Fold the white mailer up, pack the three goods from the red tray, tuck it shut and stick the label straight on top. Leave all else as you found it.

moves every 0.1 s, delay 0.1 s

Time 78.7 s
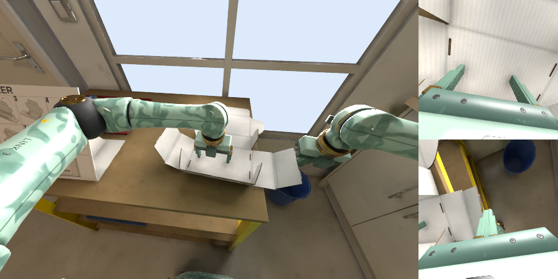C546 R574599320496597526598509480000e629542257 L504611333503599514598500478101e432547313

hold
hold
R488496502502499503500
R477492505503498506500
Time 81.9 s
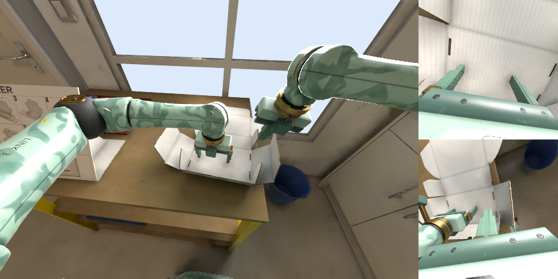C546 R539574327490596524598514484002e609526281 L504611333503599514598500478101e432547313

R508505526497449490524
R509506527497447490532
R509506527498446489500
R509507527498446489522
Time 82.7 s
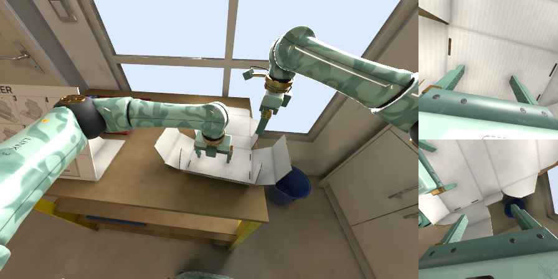C546 R545578347499600507531494595097e594537292 L504611333503599514598500478101e432547313

R503549508504498499500
R501544504505501500500
R500536501504501499500
R500528499503501499500
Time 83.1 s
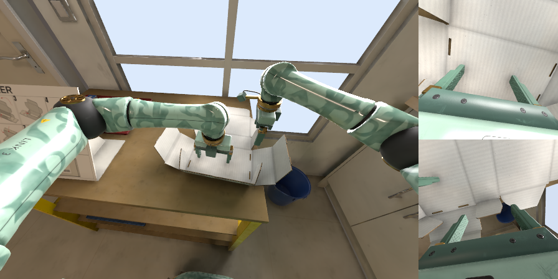C546 R546596351502599511521489597097e593549291 L504611333503599514598500478101e432547313

R500516499
R501506500
hold
hold
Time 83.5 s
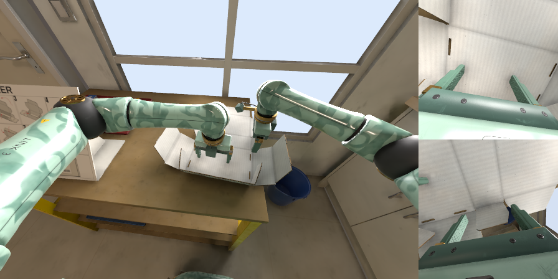C546 R546604350503599514522486597097e594554290 L504611333503599514598500478101e432547313

R500501496505500499500 L499514500
R499500491510499498500 L498515501
R499499490512499497500
R498498491512500497500
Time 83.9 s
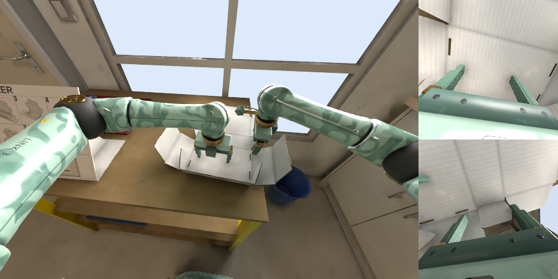C546 R546603348505597524521476595098e597555289 L504611333503599514598500478101e432547313

R497498489510500498500
R497496487506500499500
R496494486497500501500
R496493485489500502500
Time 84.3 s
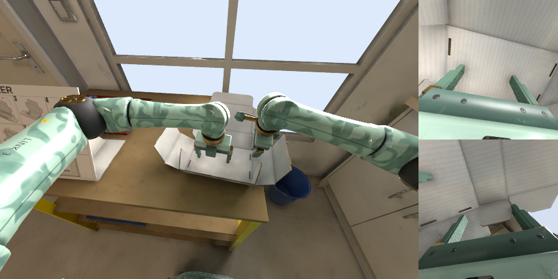C546 R545601344508592538521462590099e602555286 L504611333503599513598500478101e432547313

R496491484482499504500
R496490483476499505503
R496489482472500506500
R495489482472500506504
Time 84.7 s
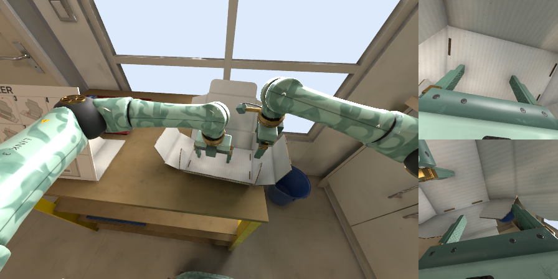C546 R544595338503599514521486597104e601549287 L504611333503599513598500478101e432547313

R494491481475499505500
R494495481481500504500
R495502480488500503500
R496506480
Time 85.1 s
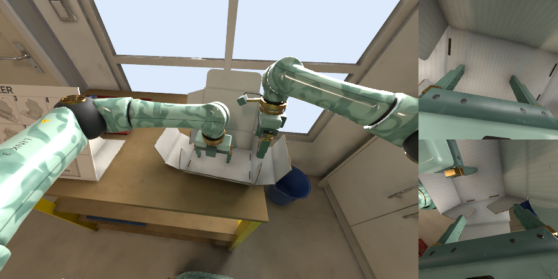C546 R542590331496599486522515597107e597542290 L504611333503599514598500478101e432547313

R496510481498500500500
R496512484500500499503
R497511488500499499500
R499511494500499500488
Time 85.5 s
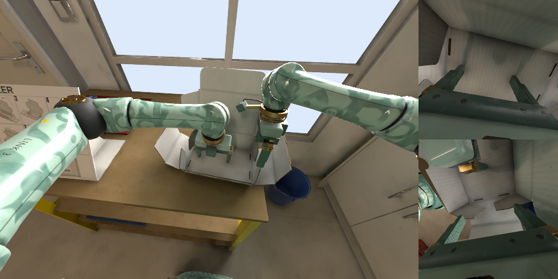C546 R540591324497599489522512597109e600542289 L504611334503599514598500478101e432547313

R500510500500500500500
R501509505500500500487
R499510508502500499500e496510501
R496511509503500499489
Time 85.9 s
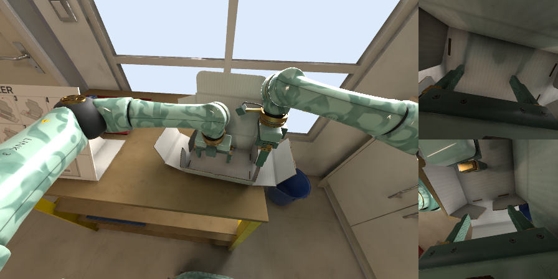C546 R540593324498600493522507597083e601543288 L504611334503599514598500478101e432547313

R494513508504499499500
R494513507504499499500
R495514504
hold
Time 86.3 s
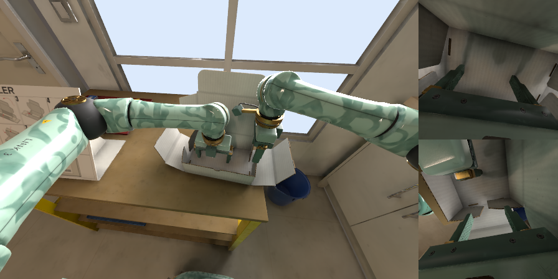C546 R538594328499600501521499598070e600546289 L504612334503599514598500478101e432548313

hold
hold
L498496502499500500483
R500514499497501500500 L498476502499500500460
R500514499496501500500 L497451503500500500460
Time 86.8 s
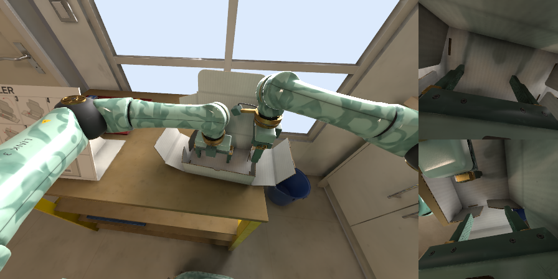C546 R538593327499600501521499598070e599546289 L504611333503599513598500478102e432547313

L494437502500500501460
L484436504500500501460
L472442507500500500460
L458457512500500497480e458484489
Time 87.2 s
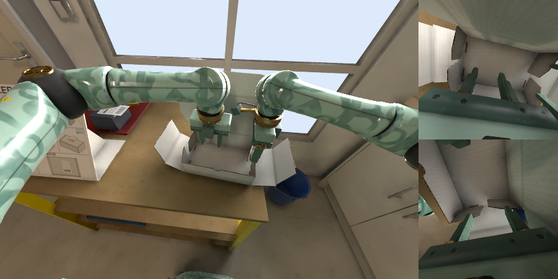C546 R538593327499600500521501598070e599546289 L500588334503599514598500478029e428531312

L447473516500501494487e445499484
L439488519500501493500e439511479
L437497520501501492495e441516474
L436506520501502490500e443523469
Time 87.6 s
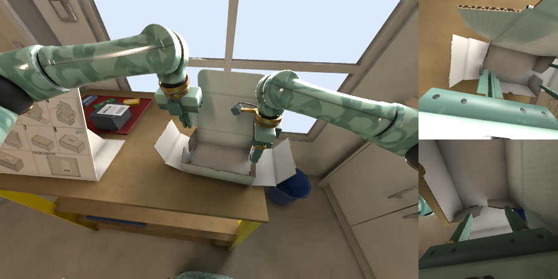C546 R538593327499600500521500598070e599545289 L480574339510598515597493477004e407528306

L440513518501502488500
L454532514501503483500
L473548509500505477500
L494556503500506476500
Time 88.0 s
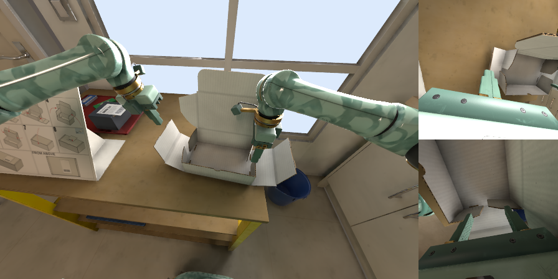C546 R538593327499600500521500598070e600545289 L456580346529594516593475473000e385540292

L511551499501505480500
L524530496502502489500
L529508495503500497500
L526493496503499502500
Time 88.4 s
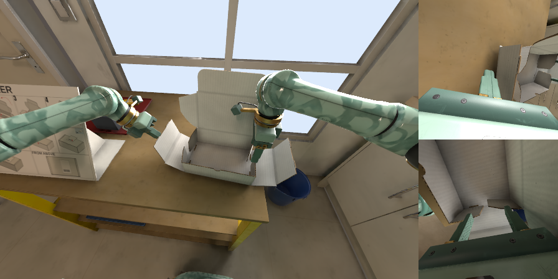C546 R538593327499600500521500598070e600545289 L458599346554583514581452467000e380553284

L518488498503499504500
L515487498503499504500
L515488498503498504520
L513489501505498504500
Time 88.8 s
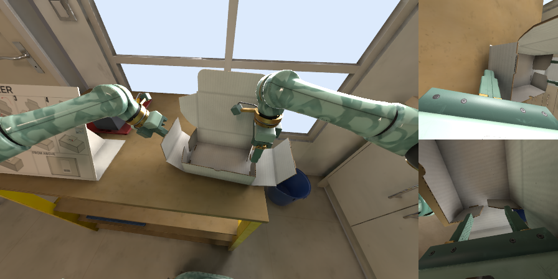C546 R538593327499600500521501598070e599545289 L466594344551584519584457466000e383552288

L511490505507498504540
L510491505509497504530
L512492503510497504536
L515495501509499502500
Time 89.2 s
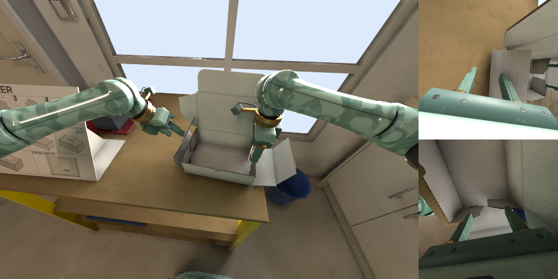C546 R538593327499600500521501598070e599545289 L471590345545584529587466465050e385550291

L519499499506501498497
L524505497502503494500
L528509496500504492491
L529509495499504494500
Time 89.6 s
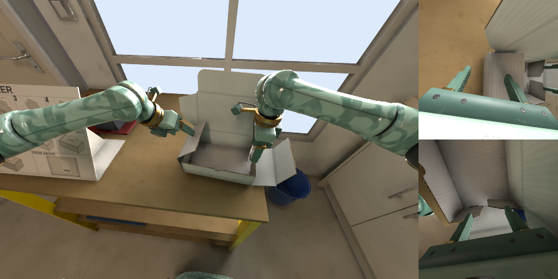C546 R538593327499600500521500598070e599545289 L478589344547580537586467462075e388552293

L527507495499502498497
L517507496500499502500
L507508498501497505500
L501509499502495508500
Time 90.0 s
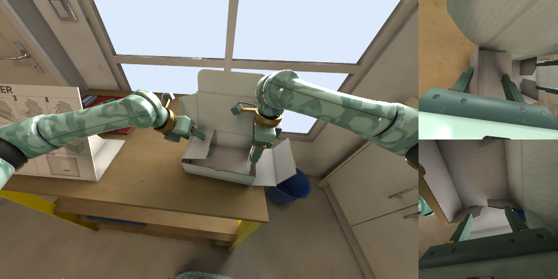C546 R538593327499600500521500598070e599545289 L488592342551579535584464460062e393555296

L500510500502494510490e512494509
L499514500502494511500
L498518499502493512492
L497520499502493513500
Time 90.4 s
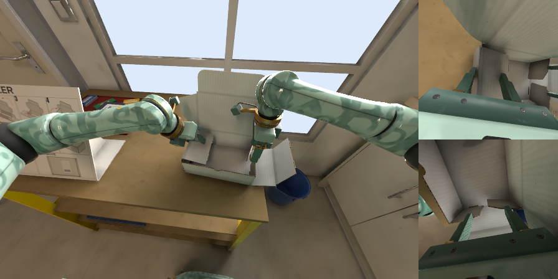C546 R538594327499600500521500598070e599546289 L488596342538583541591476466053e398554300

L497521500502494512497
L497520500502493512500
L498519500502493512500
L499513501501496508500
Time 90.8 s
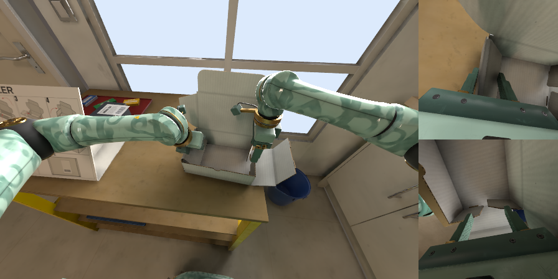C546 R538594327499600500521500598069e599546289 L487603341519586547596493475042e405555304

L500506501
hold
L500501501500500501500
hold
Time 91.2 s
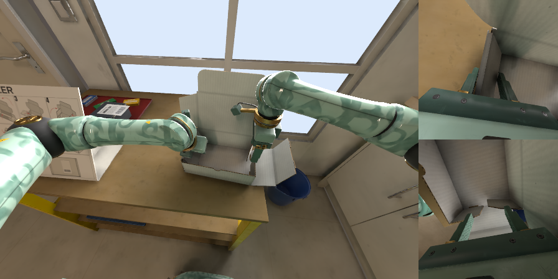C546 R538594327499600500521500598069e599546289 L487606341511587549598499478042e409555305

hold
L496501502500500500482
L493501502500500500471
L492501503
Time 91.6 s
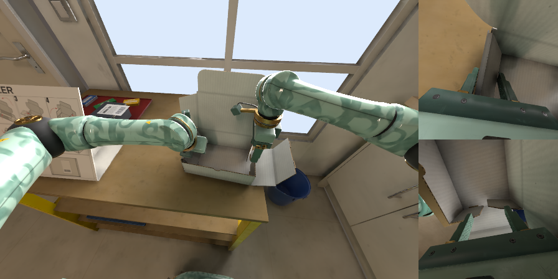C546 R537594327498600500521500598069e599546289 L486606341511587549598500478038e409555305

L496501502
L497505502500500501495
L497509501
L499513501
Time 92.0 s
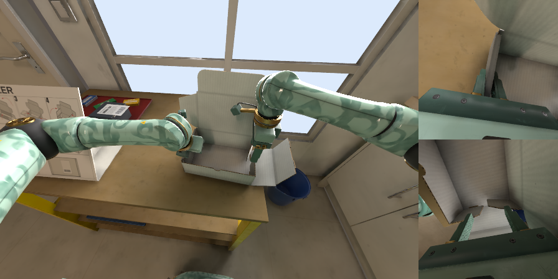C546 R537594327498600501521500598069e599546289 L484607341511586549598500478013e406555304

L499513501499500501494
L499511501499500501487
hold
L500511501
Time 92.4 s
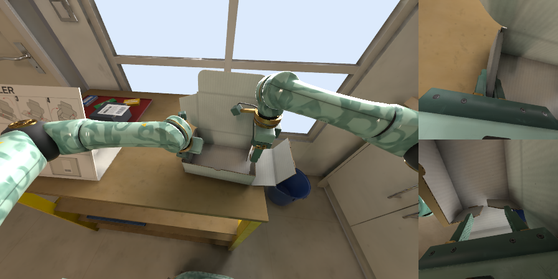C546 R538594328499600501521499598069e599546289 L484608342511586549598500478009e406556304

L500511501499500501504
L500512501
L500512501
L500513502
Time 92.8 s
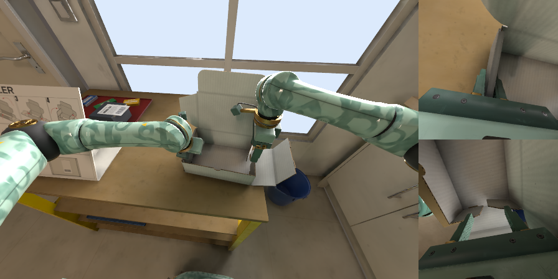C546 R538594328499600501521499598069e599546289 L484609341511587548598500478013e406556304

L500515502
hold
hold
hold
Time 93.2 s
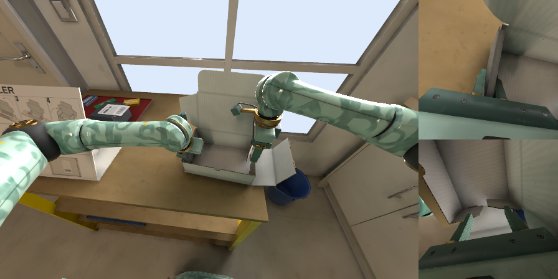C546 R538594328499600501521499598069e599546289 L484609341511588547598500478013e407557304

L500513503503500500487
hold
L500513503
hold
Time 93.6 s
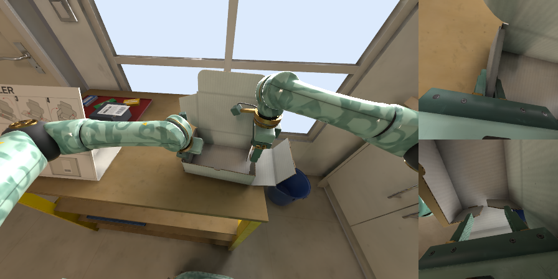C546 R538594328499600501521499598069e599546289 L484609341511588546597499478010e406557304

hold
hold
L501514503503500500510
L501514503503500500503
L501516503
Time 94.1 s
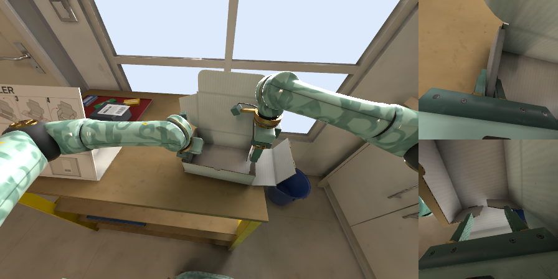C546 R538594328499600501521499598069e599546289 L484609341511588546598499478019e407557304

L500517503
L500518503
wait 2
R501499498 L500516504
R502485498496503500488 L500514504
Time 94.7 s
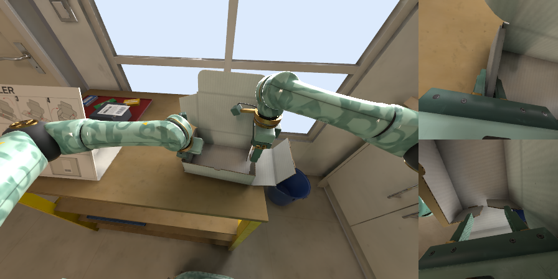C546 R538594328499600501521499598069e599546289 L484610341511588545597499478013e407557304

R505470498500517501500 L500512504
R508463497503533502473 L500510504
R513467496505545503500
R518474496506550504485
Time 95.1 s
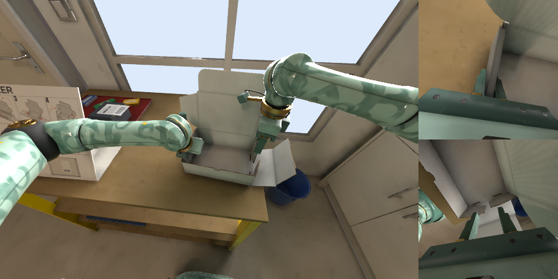C546 R539583326497600502544499590040e602536287 L484609341511588546597499477013e406556304

R525483495505549507500
R531490496503545510485
R535496497502542512500e534504467
R537501497503540512489
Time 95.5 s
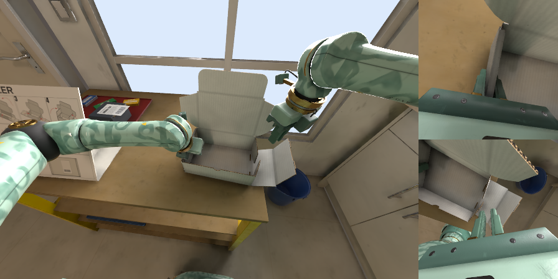C546 R549574323493599514591501540010e614528277 L484609341511588546597499477013e406556304

R537509497503537513500
R535518497504530515500
R527534498506515518500
R517547499508501520500
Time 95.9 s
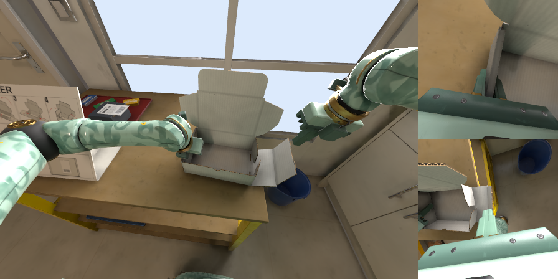C546 R565577321483595525597520489000e628533260 L484609340511588546597499477013e406556304

R502552502509495519500
R488548504509495516500
R477528506506497509500
R472507507504499502500
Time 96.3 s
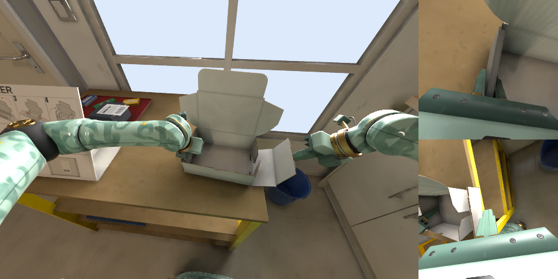C546 R567597322458584535588546494000e634546246 L483609340511588546597499477013e406556304

R475493507502500497500
R483488505502501495500
R486487505501501495500e494492516
R486488505501501495520
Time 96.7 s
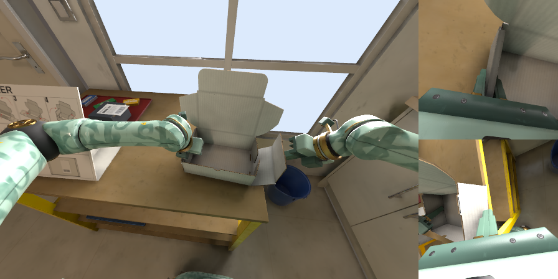C546 R557596324460583539589545496000e631547252 L484609340511588546597499477013e406556304

R488489507503502494500
R491490509505502493532
R493490509506502492500
R491492507507503492529
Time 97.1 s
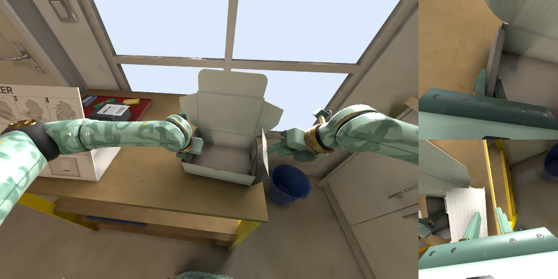C546 R553591326468584543593537495049e628544259 L484609341511588546597499477013e406556304

R486496506507502495500
R482500507507500499497
R477504508505497504500
R473508508503495508492
